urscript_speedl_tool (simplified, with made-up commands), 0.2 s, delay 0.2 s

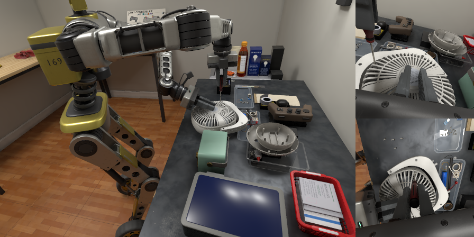R 152 359 760, 1 100 0, 100 -1 -4, 14. L 104 428 688, 89 38 -25, -27 0 -96, 16. Base. Camera 1271, -5 57 82, 100 8 0

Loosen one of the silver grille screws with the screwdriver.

right: speedl(in_tool([-0.001, 0.006, 0.000, -0.01, 0.05, -2.24]), a=5)
right: rq_move(254)
left: speedl(in_tool([0.000, 0.000, 0.000, 0.00, 0.00, 0.00]), a=5)
left: rq_move(219)
set_base([0.000, 0.000, 0.00])
